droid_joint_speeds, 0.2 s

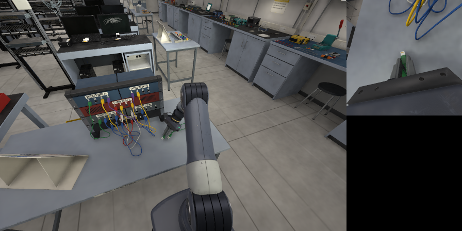R joints 16 67 67 34 73 -141, 545 -13 23, -19 61 -77, 95 30 1, 13. Torso joints 525. Base. Head -20 45. Camera 18 125 753, 66 -24 -71, -34 -94 0

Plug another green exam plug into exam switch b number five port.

[0.00, -0.19, 0.13, 0.04, -0.02, 0.07, 1.00, 0.000, 0.000, 0.000, 0.00, 0.00, 0.00]
